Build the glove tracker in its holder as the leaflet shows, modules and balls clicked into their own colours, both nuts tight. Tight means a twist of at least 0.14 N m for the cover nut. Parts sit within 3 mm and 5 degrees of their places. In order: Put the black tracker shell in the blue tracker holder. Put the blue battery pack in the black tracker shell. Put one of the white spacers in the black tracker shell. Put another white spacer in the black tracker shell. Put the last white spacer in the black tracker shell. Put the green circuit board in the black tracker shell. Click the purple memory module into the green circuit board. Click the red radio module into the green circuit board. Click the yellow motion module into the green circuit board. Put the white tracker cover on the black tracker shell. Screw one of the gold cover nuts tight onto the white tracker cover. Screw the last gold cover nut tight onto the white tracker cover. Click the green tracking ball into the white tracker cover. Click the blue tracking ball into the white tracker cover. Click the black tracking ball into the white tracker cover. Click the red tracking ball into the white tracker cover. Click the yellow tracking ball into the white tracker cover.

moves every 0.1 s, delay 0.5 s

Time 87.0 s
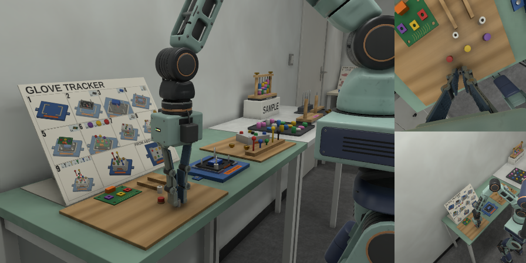C513 R490575415499600500576500566012e531431439

R512469534
R515479547
R518491556500501499500
R519498559e522495528
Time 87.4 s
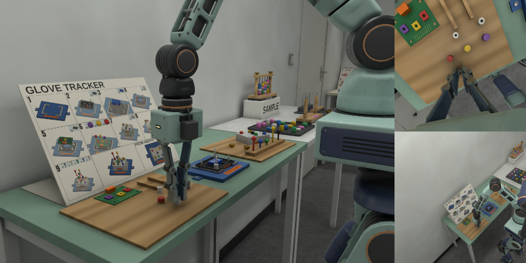C513 R490573415499600500576500566012e533429440

R519500560
R519500560
R519500559
R519500559
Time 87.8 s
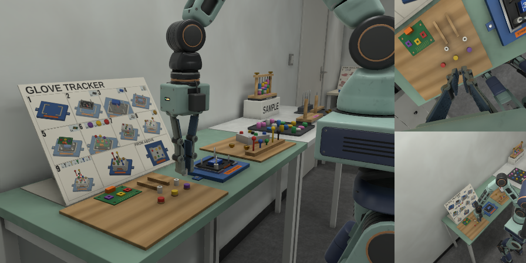C513 R494560429499600500576501566012e546420447

R519500559500501500500
R518500558e520506526
R516500552e518507523
R513501542e513506517
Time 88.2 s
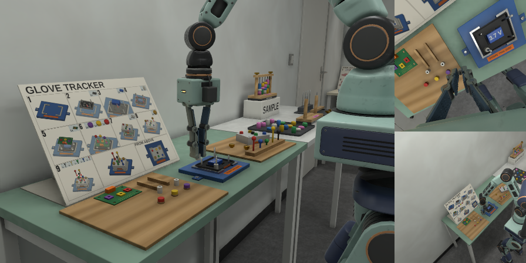C513 R502559455499600500576501565012e555419459

R509504527
R504507514
R501506505
R500503501
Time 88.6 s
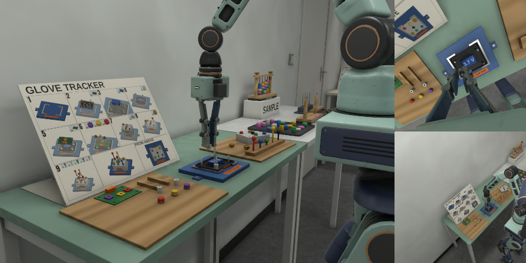C513 R509559481499600499577501564012e564420470

hold
hold
hold
hold
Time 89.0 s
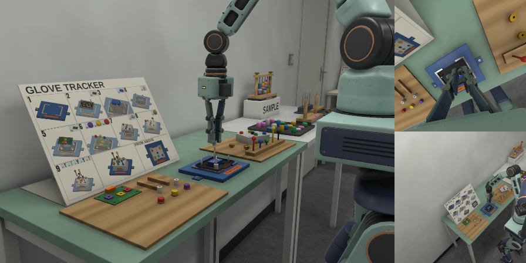C513 R513561494499600500577501564012e568423476

R500500501
R501501501
R501504501
R500505500
R499505500
R499505500
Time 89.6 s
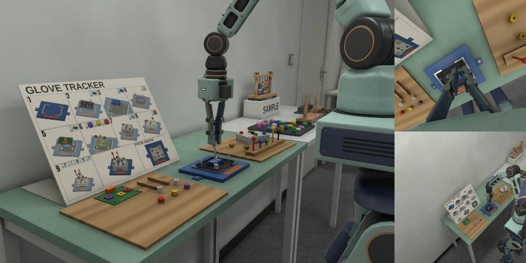C513 R513562494499600500577501564012e567423476

R500505500
R500505500
R500505500
R500505500
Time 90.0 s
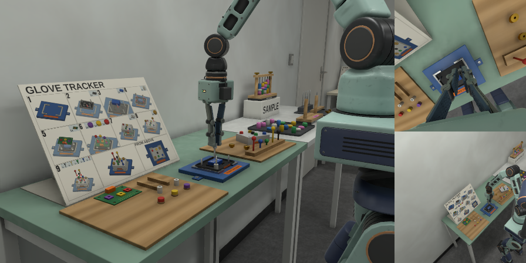C513 R514563495499600500577501564012e567424477

R500505500
R500505500
R500505500
R500505500
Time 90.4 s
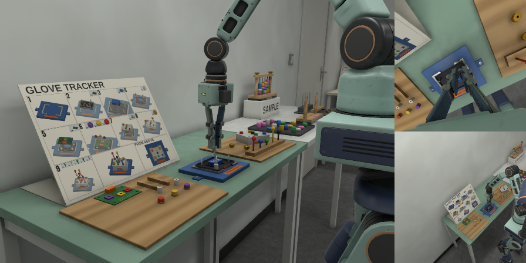C513 R514566495499600500577501564012e566425478

R500505500
R500505500
R500505500
R500505500
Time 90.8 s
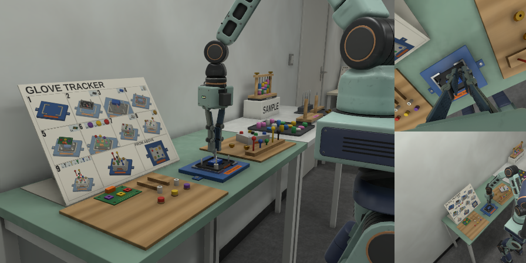C513 R514568495499600500577501564012e564426479

R500505500
R499505500
R499505500
R500504500
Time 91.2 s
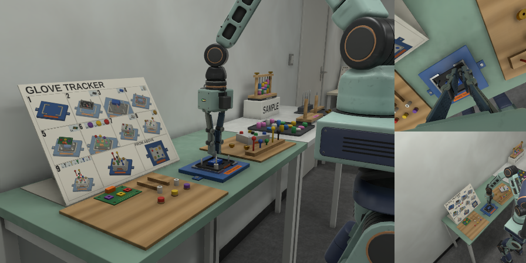C513 R514570495499600500577501564012e563428480

hold
hold
R500501500500500500514
R500501500500500500509
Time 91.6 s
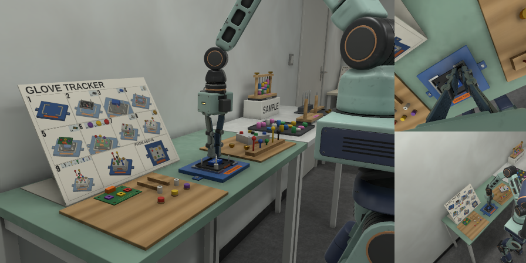C513 R513572495499600500577501564012e562429480

R500500500
hold
R500499501
R500495500
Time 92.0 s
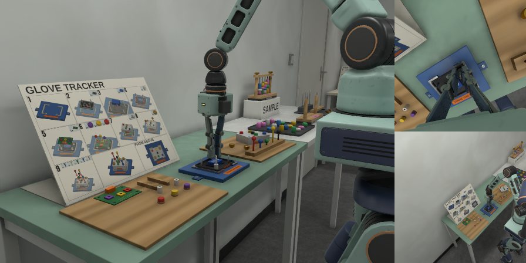C513 R513573495499600500577501564012e561429481

R500488500
R500477499
R499470497500500500505
R494475489500501500500
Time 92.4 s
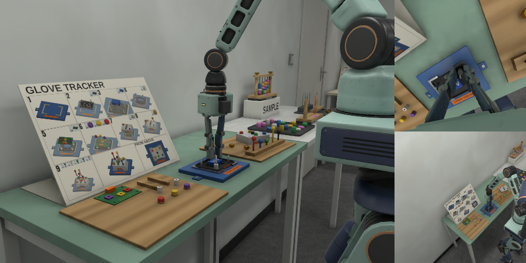C513 R513573495499600500577501564021e561429481

R487487479500503500500e497493489
R478496466500504500500
R472499455500505500500
R469500449500506500500
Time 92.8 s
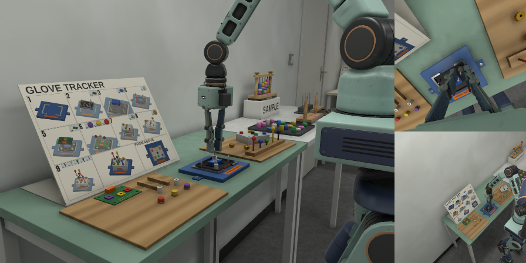C513 R513566495499600501577501564021e564426478

R468500448500506500500
R468500447500506500500
R468500447499506500500e475506480
R469502448499506501500e475508481
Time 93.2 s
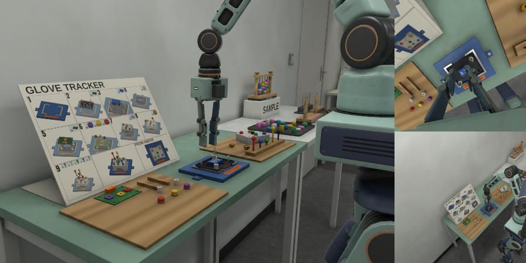C513 R507561483499600501580501561026e563422472

R469506449500506501500e473510479
R471515454500505501500e470515479
R477522463499504500500e470519483
R486520477499503501500e478515489
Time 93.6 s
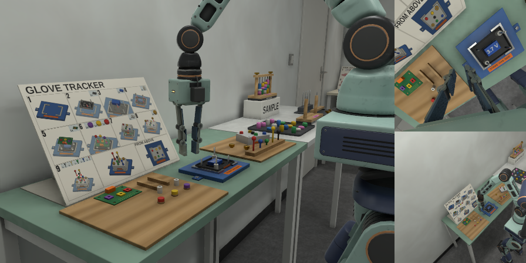C513 R493560460499600501585500553026e551422461

R493513488500502501500e488509494
R498506496
R499503499
hold
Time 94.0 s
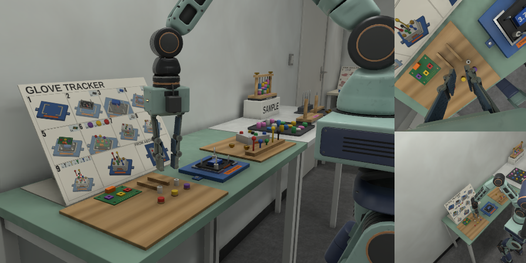C513 R481565439499600501589500546026e539427452

hold
hold
R500501501
R499504501499500500500
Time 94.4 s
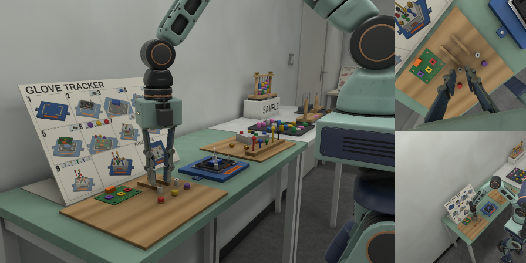C513 R478570434499600501590500543026e533432448

R499508500
R500511500
R500509500
R500505500
R500502500
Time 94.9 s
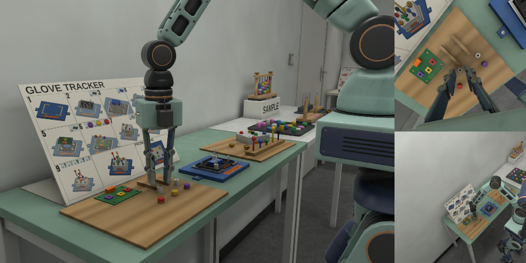C513 R478571434499600501590501544026e532432449

hold
hold
R500500500500500500474
hold
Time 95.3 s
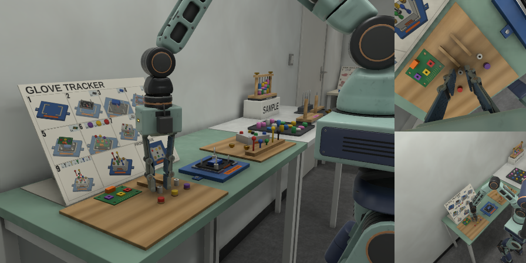C513 R478575434499600500590501544026e530434449

hold
R500501500
hold
hold
hold
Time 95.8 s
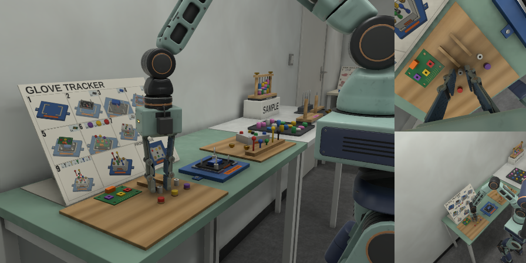C513 R478575434499600500590501544025e530435449

hold
R500495500
R501487501500499500500
R506473506500497500500
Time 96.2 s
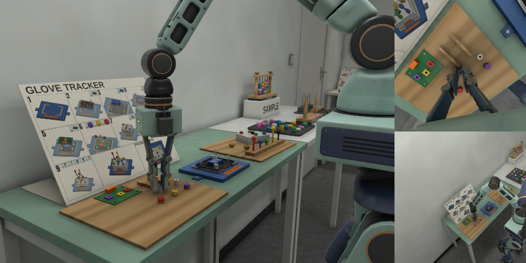C513 R478575434499600500590501544012e530435449

R512464514500494500500
R523468525500490499500
R532479536500486499500
R538490544499482499500e536486526
R541497547499481499500e534491528
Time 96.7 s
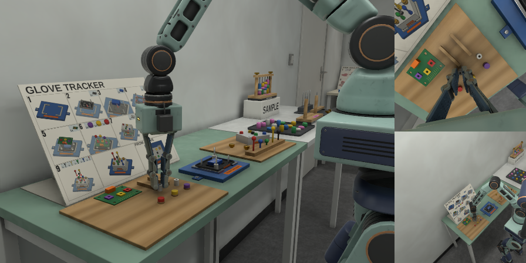C513 R478572434499600500590501544012e532433449

R542500548500481499500e533493525
R542501548501481499500e533494522
R543501548501480499500
R542500547500480499500
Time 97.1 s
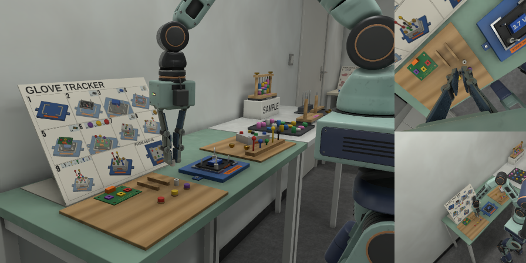C513 R487559445498600500582501557012e546423454

R538500542500483499500
R532502536500485499500
R522508526500489499500
R512514514501494500500
